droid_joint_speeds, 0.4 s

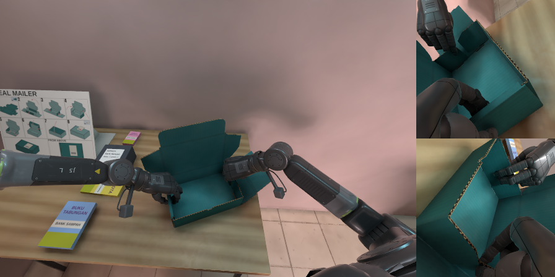R joints 7 48 -13 115 69 -61 -67, 414 -245 51, 46 -5 -88, 12 99 1, 0, tips 15 41 123, 17 52 125, 6 45 62, -10 43 56, -22 42 51. L joints 101 18 -134 97 -41 16 122, 401 -7 44, 3 -1 -100, 4 100 -1, 9, tips 16 -39 124, 23 -63 125, 6 -63 124, -10 -43 53, -22 -41 51. Torso joints 335. Base. Camera 73 -30 613, 69 -25 -68, -34 -94 0

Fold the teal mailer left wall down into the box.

[0.00, 0.00, 0.00, 0.00, 0.00, 0.00, 0.00, 1.00, 0.000, 0.000, 0.000, 0.000, 0.000, 0.000, 0.000, 0.000, 0.000, 0.000, 0.000, 0.000, 0.000, 0.000, 0.000, 0.00, 0.00, 0.00, 0.00, 0.00, 0.00, 0.00, 0.70, -0.002, 0.039, 0.003, 0.000, -0.016, 0.002, 0.000, -0.018, 0.002, -0.001, 0.005, 0.011, -0.001, 0.002, 0.005, 0.000, 0.000, 0.000, 0.000]
